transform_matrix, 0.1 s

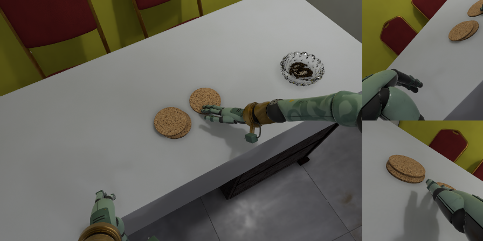R 511 -140 754, -5 32 -95, 97 24 3, 26, tips 47 87 62, 22 120 81, 4 130 83. L 387 198 886, 0 0 -100, -100 0 0, 81, tips 13 10 103, 18 -89 104, 3 -90 105. Camera 245 88 1420, 47 -18 -87, -46 -89 -6
right matrix: -0.234 0.971 -0.049 0.511 0.918 0.237 0.318 -0.140 0.321 0.029 -0.947 0.754; gripper: 0.026; thumb: 0.047 0.087 0.062; index: 0.022 0.120 0.081; middle: 0.004 0.130 0.083
left matrix: 0.000 -1.000 -0.001 0.387 -1.000 0.000 0.000 0.198 0.000 0.001 -1.000 0.886; gripper: 0.081; thumb: 0.013 0.010 0.103; index: 0.018 -0.089 0.104; middle: 0.003 -0.090 0.105

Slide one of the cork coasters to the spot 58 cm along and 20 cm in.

right matrix: -0.215 0.974 -0.075 0.509 0.921 0.228 0.316 -0.140 0.324 -0.001 -0.946 0.749; gripper: 0.011; middle: -0.005 0.121 0.093
left matrix: -0.001 -1.000 -0.001 0.388 -1.000 0.001 0.001 0.197 -0.001 0.001 -1.000 0.886
